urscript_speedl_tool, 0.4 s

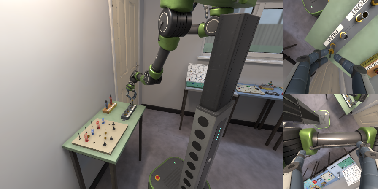R 401 -105 1110, 0 100 0, -63 0 78, 126, tips 0 -75 146, 12 74 147, -12 74 147. L -85 600 1174, 10 99 4, -94 11 -32, 13, tips 0 16 145, 12 -14 146, -12 -14 146. Base. Camera 1537, 1 43 90, 100 -2 0

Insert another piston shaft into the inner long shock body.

speedl(in_tool([0.000, 0.000, 0.000, 0.00, 0.00, 0.00]), a=5) # right
rq_move(0) # right
set_thumb([0.000, 0.000, 0.000]) # right
set_index([0.000, 0.000, 0.000]) # right
set_middle([0.000, 0.000, 0.000]) # right
speedl(in_tool([0.023, 0.030, -0.141, 0.00, 0.00, 0.00]), a=5) # left
rq_move(228) # left
set_thumb([0.000, 0.000, 0.000]) # left
set_index([0.000, 0.000, 0.000]) # left
set_middle([0.000, 0.000, 0.000]) # left
set_base([0.000, 0.000, 0.000])
